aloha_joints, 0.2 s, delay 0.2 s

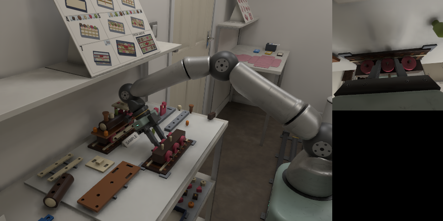R joints 4 57 20 64 -9 100 15, 558 71 48, -65 0 -76, -1 -100 0, 39. Torso joints 454. Base. Camera 165 837 591, 40 -81 -43, -89 -46 4
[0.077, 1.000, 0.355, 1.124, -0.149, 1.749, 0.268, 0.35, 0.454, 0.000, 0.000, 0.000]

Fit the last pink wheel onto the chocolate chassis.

[0.077, 1.002, 0.355, 1.125, -0.149, 1.747, 0.269, 0.49, 0.454, 0.000, 0.000, 0.000]
